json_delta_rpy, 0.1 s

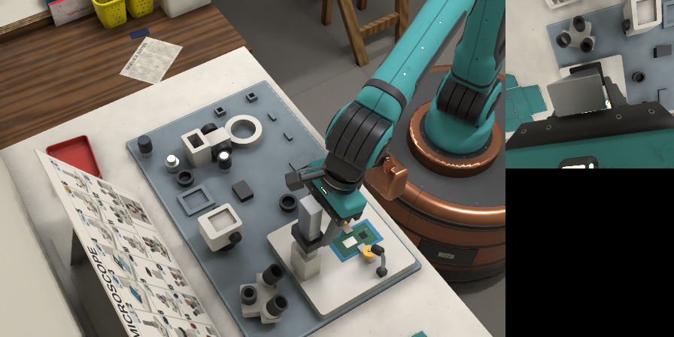R 753 264 163, 26 -1 -96, -2 -100 1, 51. Camera 1164 743 1183, -30 -51 -80, -85 53 -2

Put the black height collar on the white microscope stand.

{"arm": {"position": {"x": 0.2, "y": -0.2, "z": -6.2}, "grip": 0.38}}
